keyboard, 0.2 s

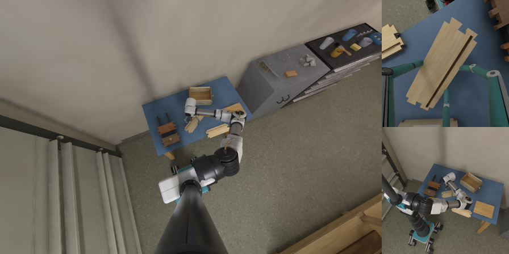R 12 1150 507, 6 100 -6, -83 8 56, 88, tips 0 -67 198, 36 24 199, -35 24 199. Base. Camera 1223, 0 93 36, 100 0 0

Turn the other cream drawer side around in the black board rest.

> d4 f10 s6 i1 q17 j2 x15
